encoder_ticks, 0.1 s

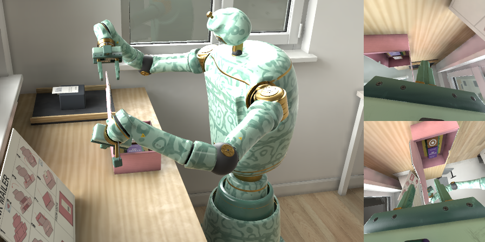R joints 78 43 -28 93 145 -116 5, 540 -193 262, 9 76 -64, -99 13 1, 50. L joints 85 38 -53 73 134 -95 -47, 635 160 172, 13 -73 -67, 93 -13 33, 0. Torso joints 241. Base. Camera 828 1312 839, -33 -83 -45, -94 35 4
2936,2539,1724,3111,3698,723,2105,50,3020,2476,1447,2881,3570,969,1515,0,241,0,0,2048

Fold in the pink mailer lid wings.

2920,2513,1734,3092,3662,742,2079,50,3019,2477,1447,2885,3567,972,1516,0,241,0,0,2048
